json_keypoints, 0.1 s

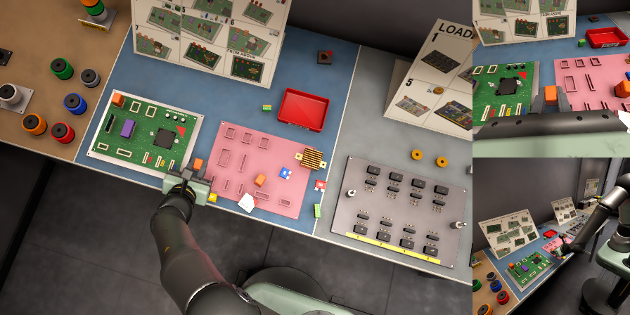R 370 418 58, 79 2 -62, 3 -100 0, 20. Base. Camera 177 256 1048, 23 7 -97, 31 -95 0
{"arm": {"points": [275.9, 415.9, 132.0, 369.8, 438.3, 58.0, 370.9, 398.2, 58.0]}, "base": [0.0, 0.0, 0.000]}

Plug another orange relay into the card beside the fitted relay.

{"arm": {"points": [286.0, 437.2, 151.2, 380.1, 449.4, 77.0, 380.5, 429.4, 77.0]}}
